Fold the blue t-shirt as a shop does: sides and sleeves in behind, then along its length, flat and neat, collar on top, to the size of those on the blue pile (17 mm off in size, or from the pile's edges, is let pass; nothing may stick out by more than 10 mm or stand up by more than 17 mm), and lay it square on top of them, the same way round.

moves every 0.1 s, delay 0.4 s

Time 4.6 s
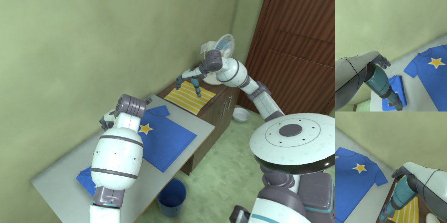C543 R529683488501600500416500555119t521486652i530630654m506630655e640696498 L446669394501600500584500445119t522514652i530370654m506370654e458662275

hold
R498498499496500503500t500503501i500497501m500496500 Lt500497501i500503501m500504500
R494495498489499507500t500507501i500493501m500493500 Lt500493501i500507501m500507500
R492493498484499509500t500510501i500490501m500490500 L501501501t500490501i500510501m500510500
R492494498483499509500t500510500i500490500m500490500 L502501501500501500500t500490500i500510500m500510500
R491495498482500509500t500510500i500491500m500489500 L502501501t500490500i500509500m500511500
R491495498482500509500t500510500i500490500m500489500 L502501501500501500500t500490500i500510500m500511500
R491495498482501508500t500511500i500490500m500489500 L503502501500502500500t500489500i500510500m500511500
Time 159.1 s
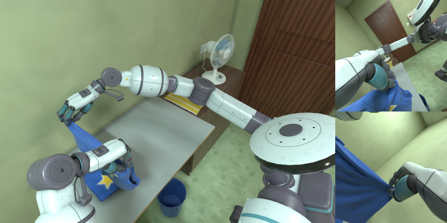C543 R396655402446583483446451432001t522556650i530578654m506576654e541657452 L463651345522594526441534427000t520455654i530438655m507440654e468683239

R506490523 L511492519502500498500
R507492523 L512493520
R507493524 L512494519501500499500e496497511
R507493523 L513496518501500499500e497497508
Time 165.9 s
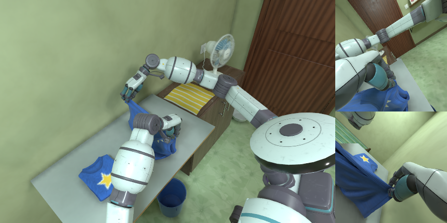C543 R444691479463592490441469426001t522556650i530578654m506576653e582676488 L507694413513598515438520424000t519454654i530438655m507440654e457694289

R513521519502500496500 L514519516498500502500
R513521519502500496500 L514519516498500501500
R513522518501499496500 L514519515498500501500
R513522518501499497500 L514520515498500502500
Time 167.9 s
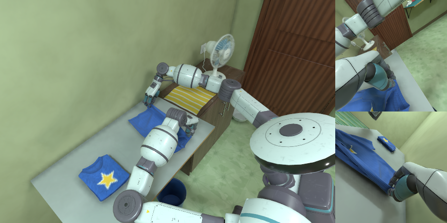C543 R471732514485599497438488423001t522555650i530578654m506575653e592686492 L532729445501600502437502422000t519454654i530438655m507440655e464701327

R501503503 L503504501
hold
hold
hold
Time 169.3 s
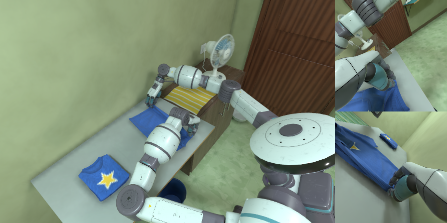C543 R474736517487599498438491422001t522555650i530578653m506575653e592687491 L535733448500600501437500422000t519454654i530438655m507439655e465701332

R503500499i500506500 L500499502t500511500i499488499m500488499
R502500500t500496500 Li499494500
R501499500m500501500 L500498501t500499500i500497500
R500497500 L500497501
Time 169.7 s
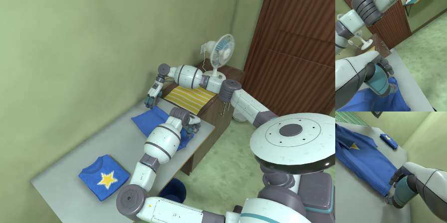C543 R475736517488599498438491422048t522525653i530594654m506593654e593687492 L535733449500600500437500422045t521476654i531410656m506411655e465702332

R500495501 L500496501
R501494501500500499500 L501495501
R501492501 L501493502
R500491501501500498500 L501492502
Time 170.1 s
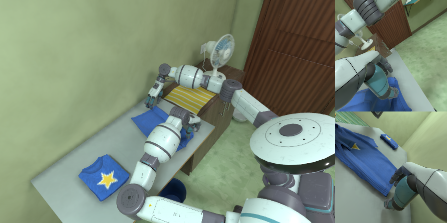C543 R476736517488599498438491422058t521518654i530597654m506597655e594687492 L535732449500600500437500422058t521482653i530403655m506403654e466701332

R500491502 L500491501
R500491502500500499500 L500491501
R501492502500500499500 L500491501
R501492501500499498500 L500492501
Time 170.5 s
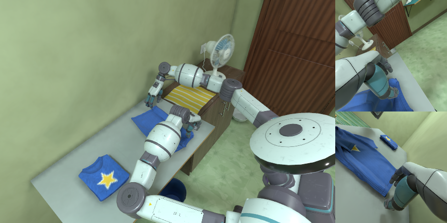C543 R476733518489599498437492422059t522518654i530597654m506597655e593686492 L535730450500600500437500422058t521482653i530403655m506403654e466700333

R501492501 L500493501
R500493501500500499500 L500494501
R500496501 L500496501
R500498501 L500497500
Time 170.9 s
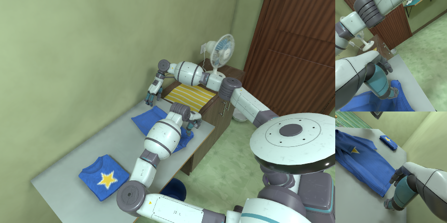C543 R476729518491600499437493422059t522518654i530597654m506597655e592683492 L535726450500600500437500422058t521482653i530403655m506403654e466698334

hold
hold
hold
hold
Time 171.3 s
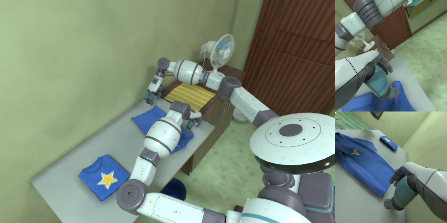C543 R477727519492600499438494422059t522518654i530597654m506597655e591682491 L535724450500600500437500422058t521482653i530403655m506403654e466697335

hold
R499500499
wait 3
R500496499 L499497499
R499493498500501499500 L497493498499501500500
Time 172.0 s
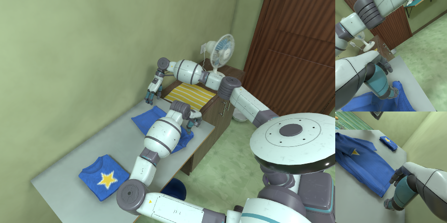C543 R476726519492600499438494422059t522518654i530597654m506597655e590682491 L535724450500600500437500422058t521482653i530403655m506403654e466697335

R497491497 L496490497
R496491496500502499500 L496490497500501500500
R495490495 L494490496500502500500e497493495
R494490494500502499500 L493489496500502500500
R493491493 L491490495500502500500
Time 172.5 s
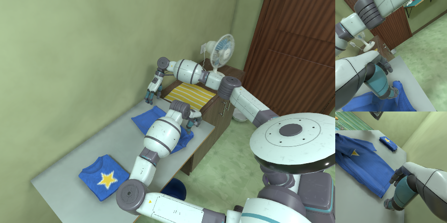C543 R476725518493600499437495422059t522518654i530597654m506597655e590681491 L535722450500600500437500423058t521482653i530403655m506403654e466696335

R492492491500502499500 L490492494500502500500
R491494490500502499500 L488494493500502500500
R490495488501502499500 L487495491500502500500
R488496487500502499500 L486496490500502500500
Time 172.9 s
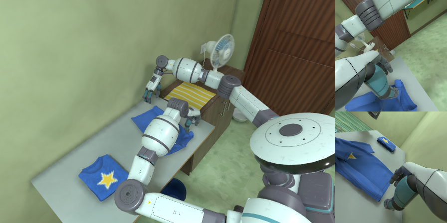C543 R474721516494600499435495424059t522518654i530597654m506597655e589679491 L532718448500600500435500424058t521482653i530403655m506403654e465693333

R486497485500502499500 L485498490500502500500
R485500484500502499500 L483500489499502500500
R485502484500502499500 L481502488499502500500
R485504483500502499500 L481504487500502500500e495500482
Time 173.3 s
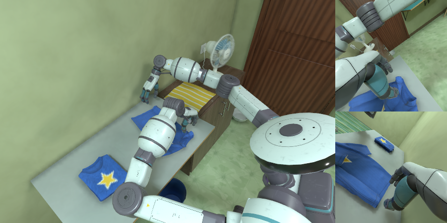C543 R470718512496600500433497426059t522518654i530597654m506597655e587677490 L528715445500600500433500426058t521481653i530403655m506403654e463693330

R484505482500502499500 L481506487500502500500e496503483
R484506482500502499500 L481506487500502500500e497505484
R484507482 L481508487e497506484
R485507482500501499500 L481508488499501500500e497505484
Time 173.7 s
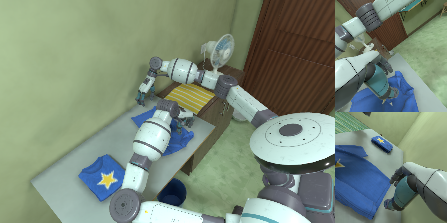C543 R464718506497600499431498428059t522518654i530597654m506597655e583677488 L520715441500600500430500428058t521481653i530403655m506403654e462694324

R486507484500502499500 L482509488499502500500e498505486
R487506485 L484508490
R489507487500501500500 L487507491500501500500
R493505493 L492504494
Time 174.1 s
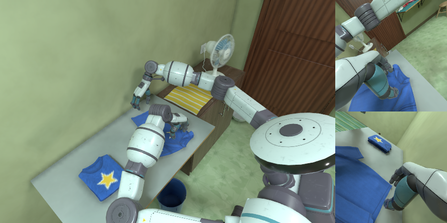C543 R457720498499600500429499430059t522518654i530597654m506597655e578677486 L512717435500600501429501430058t521481653i530403655m506403654e460696317

L498502498
hold
hold
R501502500t500501500i500499500m500499500 L500502501t500497500i500502500m500501500
